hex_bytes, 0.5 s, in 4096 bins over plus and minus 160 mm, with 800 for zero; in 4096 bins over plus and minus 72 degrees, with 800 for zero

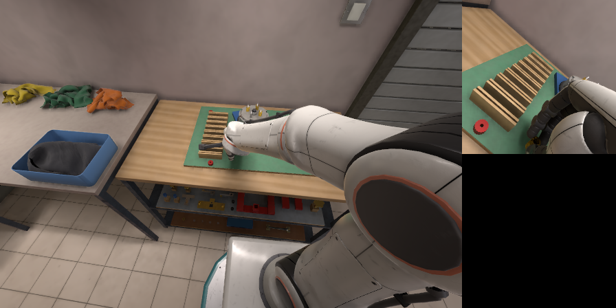R 2 629 495, 0 100 3, -2 -3 100, 7, tips 22 53 177, 34 82 178, 9 80 178, -14 60 80, -31 59 72. Base. Head 5 52. Camera 1466, 0 78 62, 100 0 0

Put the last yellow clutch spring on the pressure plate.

75896A3F7800806737FFF800800800800800800800800800800800800800800800800800800800800
